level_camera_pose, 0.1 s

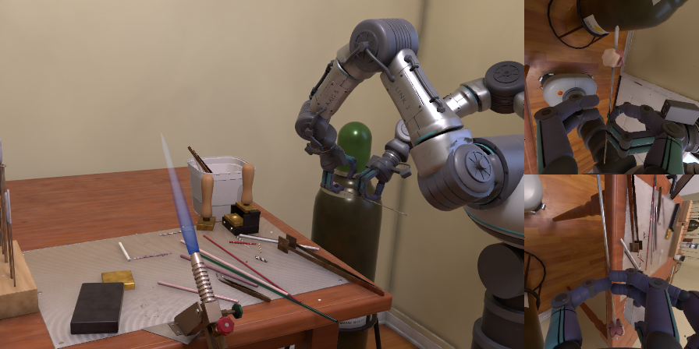R 220 359 1127, -58 71 -40, -58 -70 -40, 0, tips 0 -6 84, 8 3 85, -8 3 85. L 190 339 1154, 47 82 33, 67 -58 47, 22, tips 0 17 84, 8 -17 85, -8 -16 85. Camera 446, 1 27 96, 100 -5 0
R555590532442571460442430460000t500500500i500500500m500500500 L547585538547582533567442547022t500500500i500500500m500500500

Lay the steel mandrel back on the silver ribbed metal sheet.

Rt500506495i500495497m500495496 L549588540547582533567443547022m500500499
